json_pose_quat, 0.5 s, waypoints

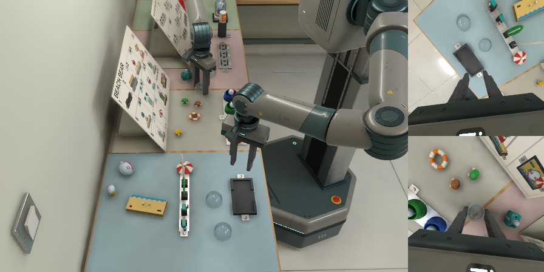R 474 -195 15, 0 0 -100, 31 -95 0, 49. L 534 319 127, 0 0 -100, 69 -73 0, 42. Base. Camera 928 1011 1061, -25 -65 -72, -93 36 1
{"right": {"position": [0.474, -0.195, 0.015], "rotation": [0.001, -0.988, -0.157, -0.001], "gripper": 0.049}, "left": {"position": [0.534, 0.319, 0.127], "rotation": [0.002, 0.929, 0.370, -0.001], "gripper": 0.042}, "base": [0.000, 0.000, 0.000]}

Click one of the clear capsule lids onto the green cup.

{"right": {"position": [0.469, -0.183, 0.083], "gripper": 0.044}}
